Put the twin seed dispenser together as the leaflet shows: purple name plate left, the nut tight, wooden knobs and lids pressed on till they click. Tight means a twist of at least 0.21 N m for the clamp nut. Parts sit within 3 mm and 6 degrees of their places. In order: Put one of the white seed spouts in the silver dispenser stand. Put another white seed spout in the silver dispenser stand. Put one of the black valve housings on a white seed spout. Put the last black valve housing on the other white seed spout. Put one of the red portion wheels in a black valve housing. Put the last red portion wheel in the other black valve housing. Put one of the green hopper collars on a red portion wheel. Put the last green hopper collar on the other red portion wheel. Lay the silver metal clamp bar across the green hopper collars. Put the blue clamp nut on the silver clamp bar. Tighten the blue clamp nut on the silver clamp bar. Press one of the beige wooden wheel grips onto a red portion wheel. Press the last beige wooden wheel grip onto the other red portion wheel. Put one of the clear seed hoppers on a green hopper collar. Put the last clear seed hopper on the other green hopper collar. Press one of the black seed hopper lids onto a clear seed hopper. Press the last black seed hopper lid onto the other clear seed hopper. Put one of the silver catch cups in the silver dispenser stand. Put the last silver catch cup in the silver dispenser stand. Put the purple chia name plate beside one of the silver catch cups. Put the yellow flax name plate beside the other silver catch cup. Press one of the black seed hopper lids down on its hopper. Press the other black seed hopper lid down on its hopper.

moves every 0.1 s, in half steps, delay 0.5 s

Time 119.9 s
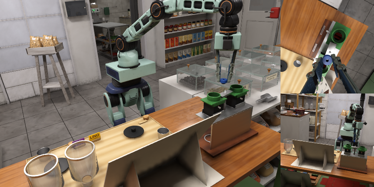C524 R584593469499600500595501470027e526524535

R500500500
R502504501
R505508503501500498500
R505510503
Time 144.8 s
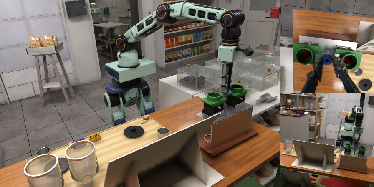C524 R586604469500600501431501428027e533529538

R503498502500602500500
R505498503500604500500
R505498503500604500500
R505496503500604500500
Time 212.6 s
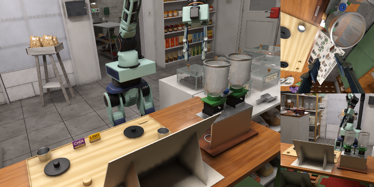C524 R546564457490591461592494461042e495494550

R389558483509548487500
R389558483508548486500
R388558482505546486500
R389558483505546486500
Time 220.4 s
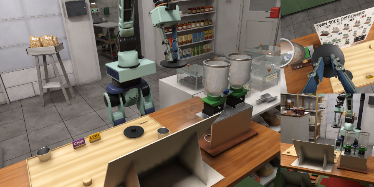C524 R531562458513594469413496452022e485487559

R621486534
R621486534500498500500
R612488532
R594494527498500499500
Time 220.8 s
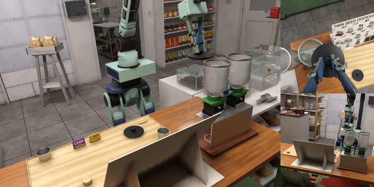C524 R558558466512594469413495452022e496490557

R569504520
R539520511
R515532503
R503522500
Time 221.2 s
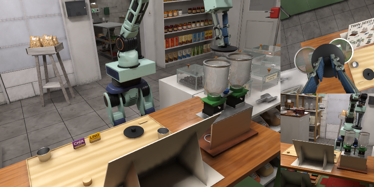C524 R585554474511594469413494452022e511498553

hold
R499500502
hold
R500500500499500502500
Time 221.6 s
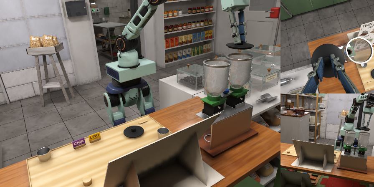C524 R601556479511594468413494452022e523507551

hold
hold
R501512498498500503500
R500524497497500505500
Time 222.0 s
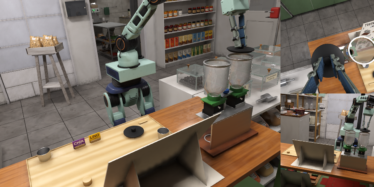C524 R601559479512594468413495452022e522506551

R501524498
R500516500499500502500
R502506501
R505504503
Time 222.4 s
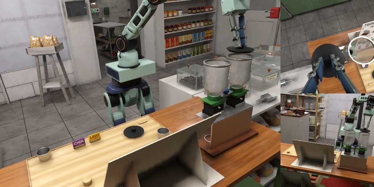C524 R601559479511594468413494452022e522506551

R503504502503500495500
R498506499507500490500
R495506497506500487500
R495506497506500487500
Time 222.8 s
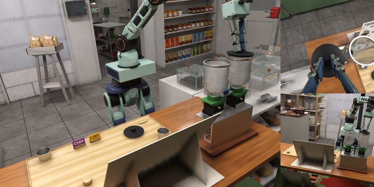C524 R601563478509594466413491452022e523507552

R497506500
R498504499
R500504500
hold
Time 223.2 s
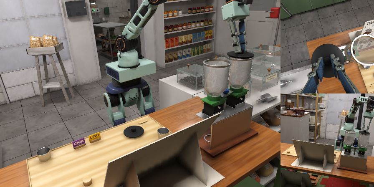C524 R602565478512594469413495452022e522506551

hold
R500502500502500501510
R500502500502500501509
R501508498
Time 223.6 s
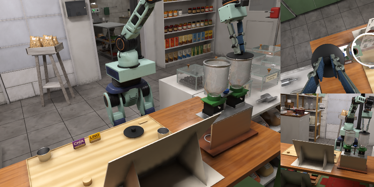C524 R601565478517594471412501452022e518504551

R501514498
R502520497
R503528495
R505528496
hold
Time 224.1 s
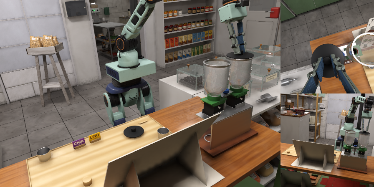C524 R601565478517594472412501452028e519504551

R506528499
R507528500
R509526501
R509526501
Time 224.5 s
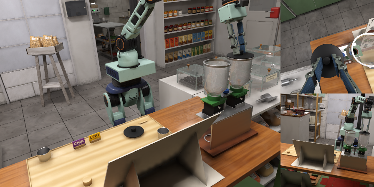C524 R601566478518594471412501452031e519504550

hold
hold
hold
R507524500
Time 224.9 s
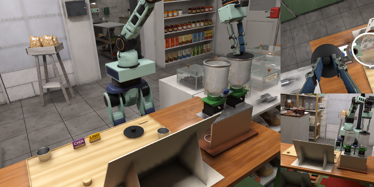C524 R601566478517594471412501452031e519504551

R503514500
R501502498503498500490
R501500498501500498490
R500500500500500500490
R499500502500500500477
hold
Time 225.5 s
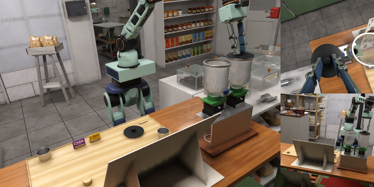C524 R601566478517594471412501452031e519504551

hold
R500498500
R502492501501500498500
R502488501504500498500
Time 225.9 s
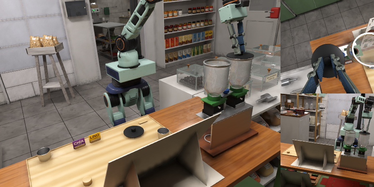C524 R601566478517594471413501451023e519504551

R502488501
hold
hold
hold
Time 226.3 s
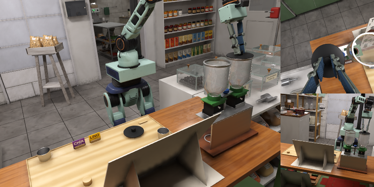C524 R601566478517594472413501452022e518504551

R502504501
R502510501
R500508503
R500502503
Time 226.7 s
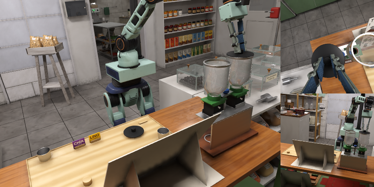C524 R601564478517595473412502452022e519505550

hold
R502500501502500497516
hold
hold
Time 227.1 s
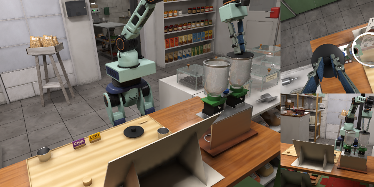C524 R601566478517595472413502452022e519504550

hold
R497502498500500500500
hold
hold
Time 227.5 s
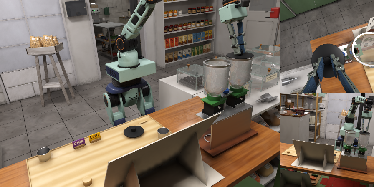C524 R601566478517595473412502452022e519504550

hold
hold
hold
hold
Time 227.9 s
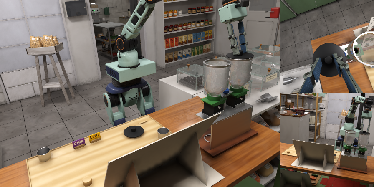C524 R601566479518595473413503452038e518504550

hold
R500468500
R497438500500500500503
R490434503
R478458507
R459492510502500501500
R434524517
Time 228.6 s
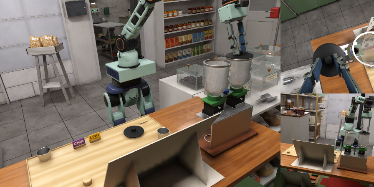C524 R601565479518595473413503452038e518504550

R411546523503500502500
R397554528
R390560530505500503500
R388562531
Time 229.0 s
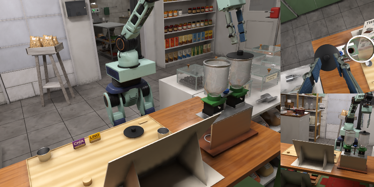C524 R598554479518595473413503451041e517503551

R390564528504500505500
R388568526504500505500
R393568520505500503500
R392572517507500505500
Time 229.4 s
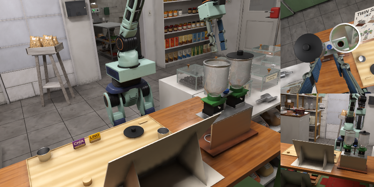C524 R578564484518595475413503451041e502491560

R393576513
R397580508504500505500
R399582504504500505500
R402582500504500505500
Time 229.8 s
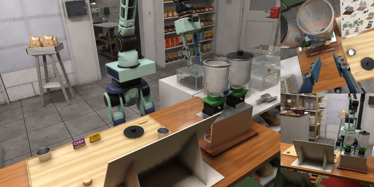C524 R553578490516596476413502451041e489484570

R404586494
R404590491503500502500
R405590489505500503500
R406590487
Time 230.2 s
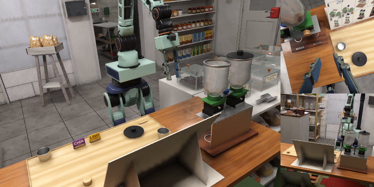C524 R530596492513597479413501451041e483483573

R409590487502502504500e470530425
R408592489502500504500
R413588488502500504500
R428580488
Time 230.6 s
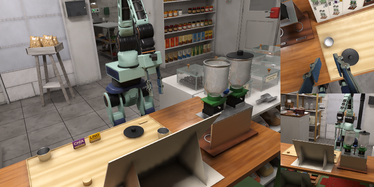C524 R506617491511598483413501451041e481486562

R453570494500500503500
R478558497
R494532498
R500510500
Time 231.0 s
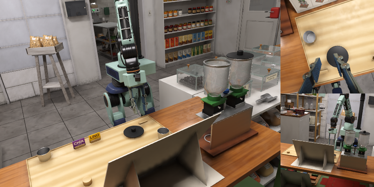C524 R488635488510598484413501451041e475491549

hold
hold
hold
hold
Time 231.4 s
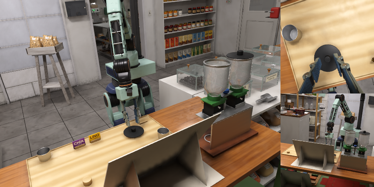C524 R480649487509599485413501451041e468500536

hold
R499498502
hold
hold
hold
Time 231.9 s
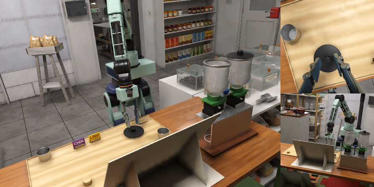C524 R480650487508598485413500451041e468501535

R502520504
R501538508
R501544506
R499538502
R500522500
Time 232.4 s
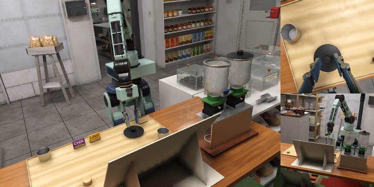C524 R480649487508598485413500451041e468501535

hold
hold
R500500500500500500460
hold
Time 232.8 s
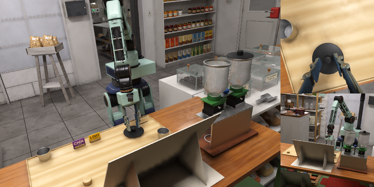C524 R480657488509598485413500451041e468505530

hold
hold
hold
hold
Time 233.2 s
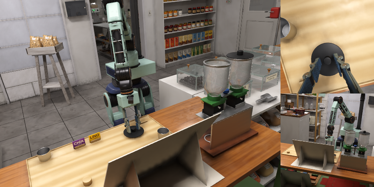C524 R480659488509598485413500451041e468507528

hold
hold
R500464500
R501426498
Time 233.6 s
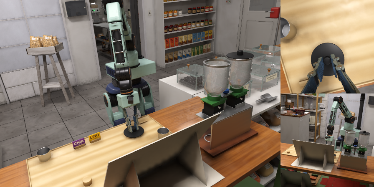C524 R480659488509598485413500451022e468507528

R506398499
R511384498
R519376494
R529378491
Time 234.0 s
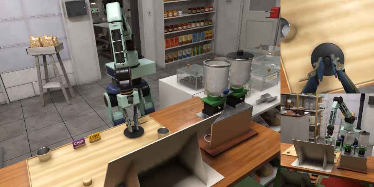C524 R480658488509599485413500451022e468507528

R539382486501500498500
R549386483
R559390478
R569394475501500498500
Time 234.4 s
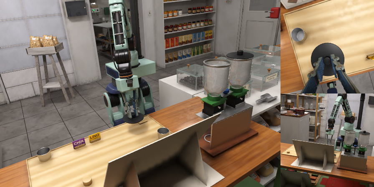C524 R482634487508598484413500451022e470494544

R576404473
R582406470501500498500
R585412470
R589414467501500498500
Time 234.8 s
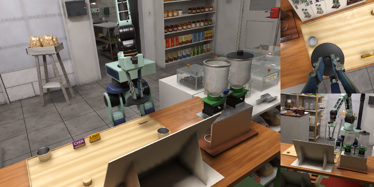C524 R491608484509598485413500451022e474485562

R591422469
R598426469
R605432469501500496500
R607442470
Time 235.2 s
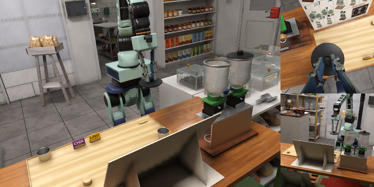C524 R508587478509599485412501452022e478484567

R612452469
R616460472501498498500
R617464473
R612470474500500497500
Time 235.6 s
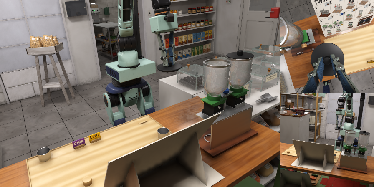C524 R531567471510599487412502452022e485487558

R594482478
R568496484
R537516489500500497500
R515532493
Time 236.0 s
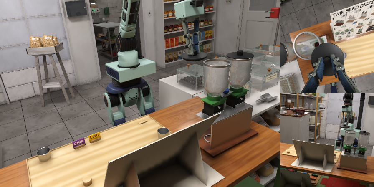C524 R553558466511599488413504451022e494494548

R504524498
R500508500
hold
hold
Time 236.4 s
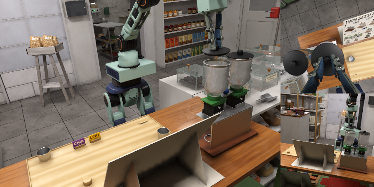C524 R571555462512599488413505451022e509508537

R500510497502500497500
R499518494505500493500
R498520496
R498516499
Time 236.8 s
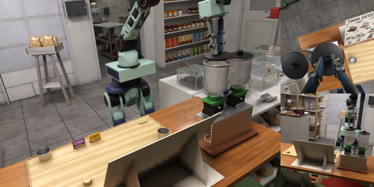C524 R572559461513598488413505452022e509509537

R498508499
R497504498
R497504498497500505500
R502504501493500510500
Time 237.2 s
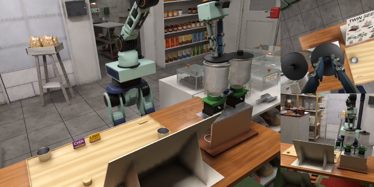C524 R572562461515598490413509452022e508509536

R505504503494500513500
R505506503494500513500
R503506500
R502504501
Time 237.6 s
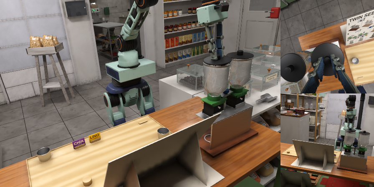C524 R571564460515598490413508452022e507508536

R498502499
hold
R500502500
hold
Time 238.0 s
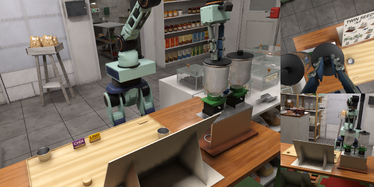C524 R572565461507599485413499451022e511509538

R500502500500500500510
R500500500500500500508
hold
R501506498
R501512498
